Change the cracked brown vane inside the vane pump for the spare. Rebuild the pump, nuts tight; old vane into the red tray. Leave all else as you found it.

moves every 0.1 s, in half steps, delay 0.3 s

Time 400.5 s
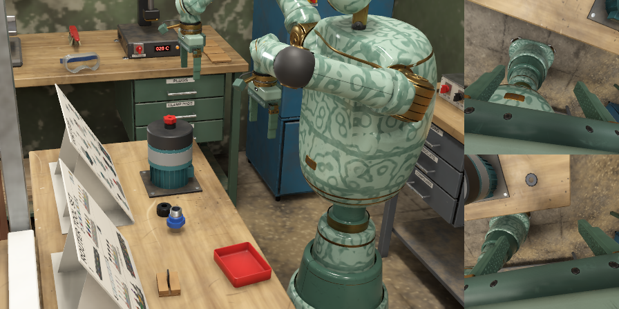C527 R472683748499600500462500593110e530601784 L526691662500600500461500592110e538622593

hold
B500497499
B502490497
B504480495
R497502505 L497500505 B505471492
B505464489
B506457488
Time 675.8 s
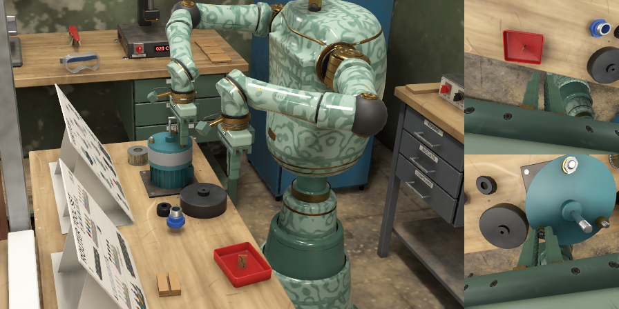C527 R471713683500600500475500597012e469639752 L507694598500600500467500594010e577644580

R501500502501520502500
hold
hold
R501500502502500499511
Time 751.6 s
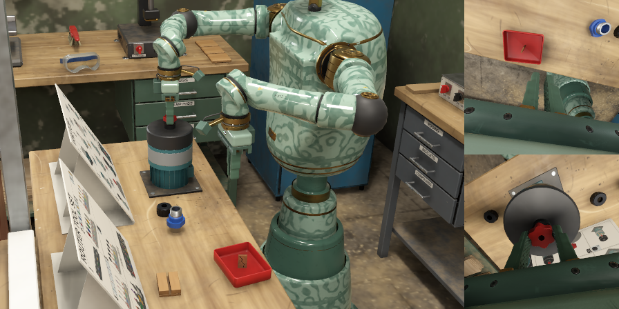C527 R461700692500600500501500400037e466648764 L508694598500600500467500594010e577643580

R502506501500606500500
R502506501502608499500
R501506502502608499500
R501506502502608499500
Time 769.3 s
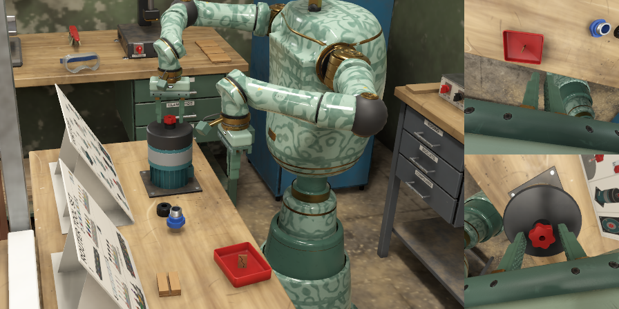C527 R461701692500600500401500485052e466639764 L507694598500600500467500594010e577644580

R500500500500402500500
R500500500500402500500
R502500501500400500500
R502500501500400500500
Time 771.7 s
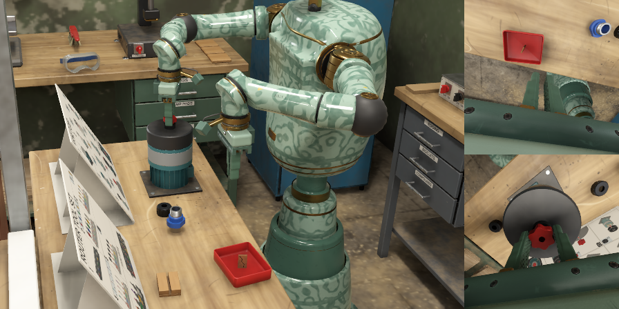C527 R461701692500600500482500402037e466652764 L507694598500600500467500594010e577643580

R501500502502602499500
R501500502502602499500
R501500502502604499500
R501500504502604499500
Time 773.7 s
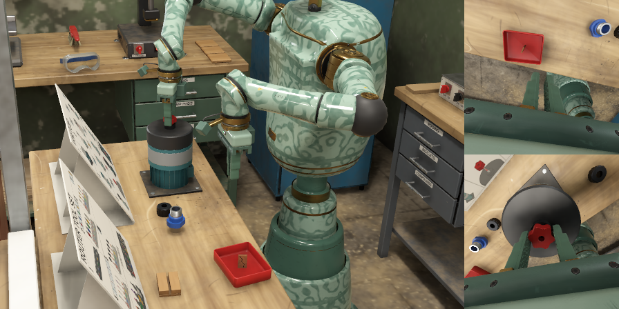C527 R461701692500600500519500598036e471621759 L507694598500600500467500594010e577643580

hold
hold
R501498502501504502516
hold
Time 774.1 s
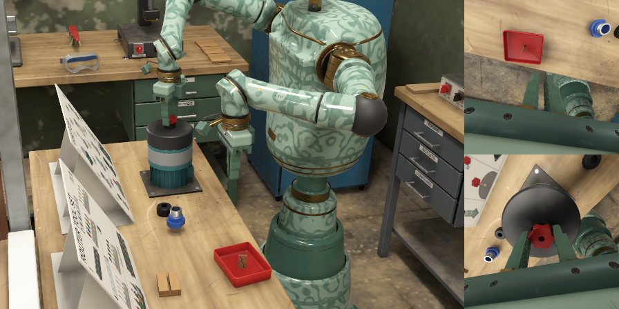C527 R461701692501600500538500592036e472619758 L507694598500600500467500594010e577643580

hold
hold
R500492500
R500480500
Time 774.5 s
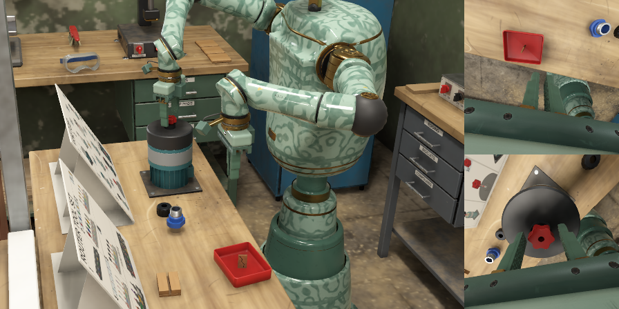C527 R461701692500600500540500592052e472619758 L507694598500600500467500594010e577643580

R502466506
R503456511
R505452532
R510454562
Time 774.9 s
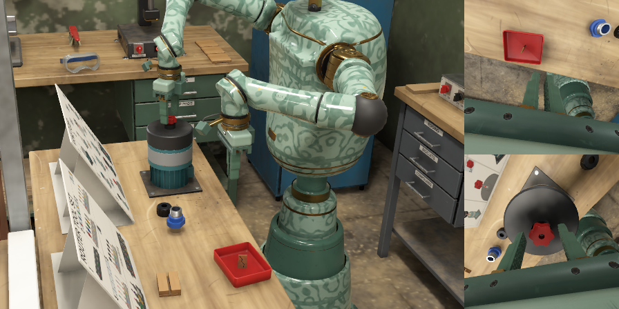C527 R461698692500600500540500592052e473617758 L507694598500600500467500594010e577643580

R515460583
R516468595
R516476600
R516480602
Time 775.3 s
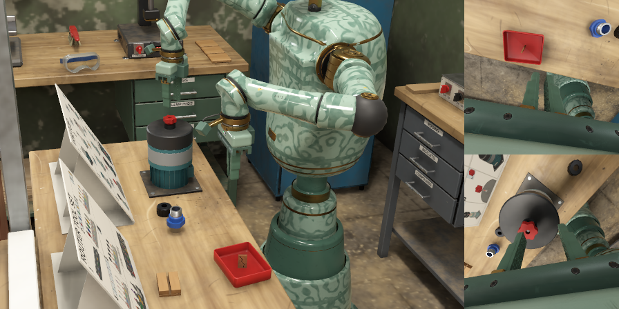C527 R462688701499600499540501592052e475611767 L507694598500600500467500594010e577643580

R517484599
R518488595
R515492577
R510496553
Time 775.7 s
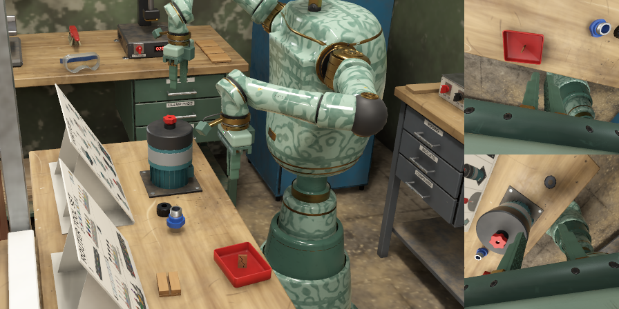C527 R466683723499600499540501592052e478606788 L507694598500600500467500594010e577644580

R504498528
R501498510
hold
hold
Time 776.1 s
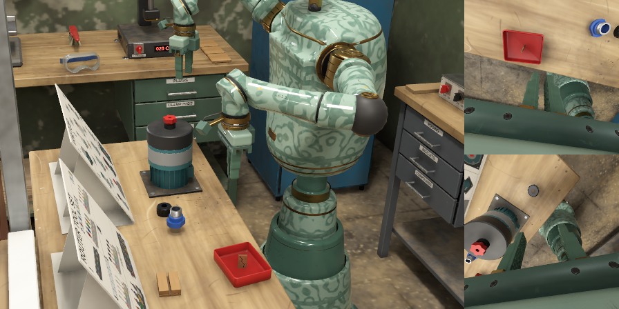C527 R468681738499600499540501592052e484607805 L507694598500600500467500594010e577643580

hold
hold
hold
hold
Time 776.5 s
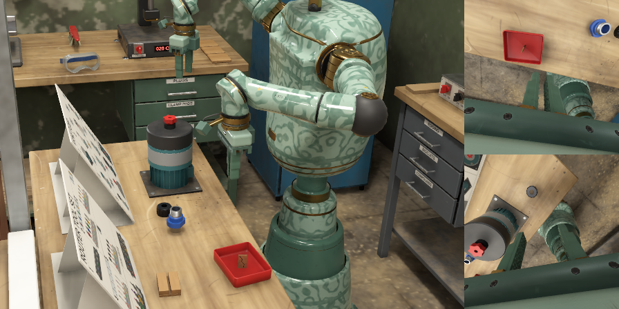C527 R468681738500600500540500592052e484607806 L507694598500600500467500594010e577643580

hold
hold
hold
hold
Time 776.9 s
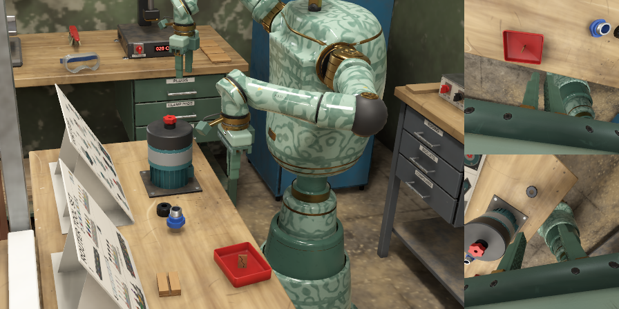C527 R468681738500600500540500592052e484607806 L507694598500600500467500594010e577643580

done
